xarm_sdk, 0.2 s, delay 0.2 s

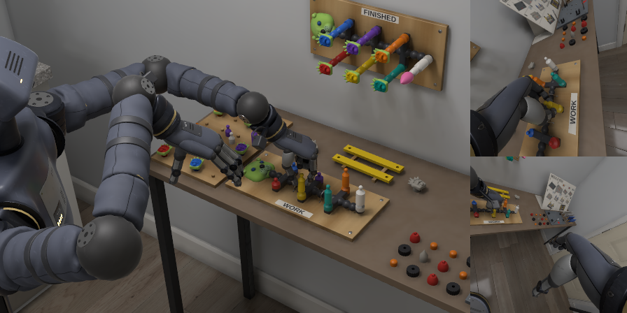R 433 -88 324, 0 0 -100, 100 0 0, 96, tips 15 -12 123, 21 106 124, 4 106 125, -13 107 122, -28 104 102. L 645 194 74, 0 -1 -100, -99 13 0, 4, tips 16 -34 124, 16 -60 126, 6 -45 63, -10 -43 56, -22 -42 51. Base. Camera 485 -1261 1205, 1 81 -58, 100 -5 -7
right.set_servo_cartesian([432.8, -88.1, 324.3, -180.0, 0.0, 90.0])
right.set_gripper_position(850)
right.move_thumb(14.9, -12.0, 123.1)
right.move_index(21.1, 105.6, 124.2)
right.move_middle(3.9, 106.3, 125.3)
right.move_ring(-12.6, 106.7, 121.6)
right.move_little(-28.2, 104.4, 102.2)
left.set_servo_cartesian([644.6, 194.1, 73.9, -179.8, -0.3, -97.6])
left.set_gripper_position(34)
left.move_thumb(15.6, -33.6, 124.0)
left.move_index(16.1, -60.3, 125.6)
left.move_middle(6.2, -44.6, 63.0)
left.move_ring(-10.3, -42.6, 56.1)
left.move_little(-21.9, -41.6, 50.9)
base.move(0.0, 0.0, 0.0)

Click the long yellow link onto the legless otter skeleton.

right.set_servo_cartesian([432.5, -88.3, 324.3, -180.0, 0.0, 90.0])
left.set_servo_cartesian([644.6, 193.1, 82.7, -179.7, -0.3, -97.6])
left.set_gripper_position(99)
left.move_thumb(15.3, -27.2, 124.2)
left.move_index(15.3, -65.0, 125.0)
left.move_middle(6.1, -44.6, 63.0)
left.move_ring(-10.7, -42.1, 56.0)
left.move_little(-21.2, -40.8, 51.6)
